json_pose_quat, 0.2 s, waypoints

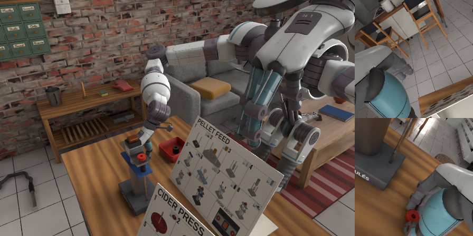R 707 -122 21, 1 0 -100, 100 5 1, 20, tips 22 35 153, 33 76 155, 9 75 154. L 679 524 576, 0 0 -100, -98 -19 0, 119, tips 21 14 152, 30 -130 154, 6 -130 154. Base. Camera 989 773 793, -40 -76 -51, -87 48 -3
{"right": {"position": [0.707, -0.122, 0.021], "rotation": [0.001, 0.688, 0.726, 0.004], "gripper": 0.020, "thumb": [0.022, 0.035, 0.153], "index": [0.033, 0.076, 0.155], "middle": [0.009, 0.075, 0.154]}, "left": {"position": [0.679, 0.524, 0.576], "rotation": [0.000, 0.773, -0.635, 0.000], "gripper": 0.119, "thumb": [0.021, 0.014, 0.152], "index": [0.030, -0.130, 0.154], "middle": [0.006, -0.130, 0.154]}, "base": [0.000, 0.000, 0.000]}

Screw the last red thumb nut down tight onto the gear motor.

{"right": {"position": [0.707, -0.122, 0.023], "gripper": 0.004, "thumb": [0.023, 0.047, 0.150], "index": [0.033, 0.072, 0.153], "middle": [0.009, 0.070, 0.152]}}
